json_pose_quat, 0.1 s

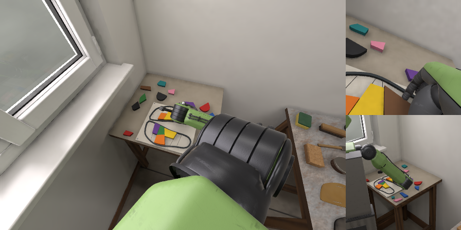R 363 -407 38, 17 4 -99, 26 -97 1, 29, tips 15 16 125, 15 76 125, 6 43 71, -10 40 63. Base. Head -49 55. Camera 97 -54 685, 37 -43 -82, -75 -66 0
{"arm": {"position": [0.363, -0.407, 0.038], "rotation": [0.007, -0.988, -0.129, -0.085], "gripper": 0.029, "thumb": [0.015, 0.016, 0.125], "index": [0.015, 0.076, 0.125], "middle": [0.006, 0.043, 0.071], "ring": [-0.010, 0.040, 0.063]}, "base": [0.000, 0.000, 0.000], "head": [-0.851, 0.969]}

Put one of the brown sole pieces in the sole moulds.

{"arm": {"position": [0.363, -0.407, 0.032], "rotation": [0.007, -0.988, -0.129, -0.084], "gripper": 0.014, "thumb": [0.015, 0.019, 0.124], "index": [0.016, 0.074, 0.126], "ring": [-0.010, 0.040, 0.064]}}
